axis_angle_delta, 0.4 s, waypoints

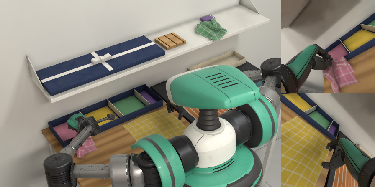R 506 -239 840, 0 0 -100, 100 0 0, 50, tips 15 14 125, 24 79 125, 6 79 126, -10 41 65, -21 39 59. L 620 199 868, 32 0 -95, -95 0 -32, 0, tips 16 -40 125, 25 -52 126, 6 -53 125, -10 -43 56, -22 -42 51. Base. Camera -683 749 2119, 66 -44 -60, -55 -83 0

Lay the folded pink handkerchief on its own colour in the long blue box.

right position: 0.0 0.0 0.0; rotation: 0.53 0.85 0.06 0.1; gripper: 5.0; thumb: 0.0 0.0 0.0; index: 0.0 0.0 0.0; middle: 0.0 0.0 0.0; ring: 0.0 0.0 -0.1; little: 0.0 0.0 0.0
left position: 10.0 0.0 -3.0; rotation: 0.01 -1.00 -0.02 9.8; thumb: 0.2 -2.0 -0.8; index: -0.3 1.0 -0.4; middle: -0.1 0.8 -0.3; ring: 0.0 0.0 0.0; little: 0.1 0.1 0.1
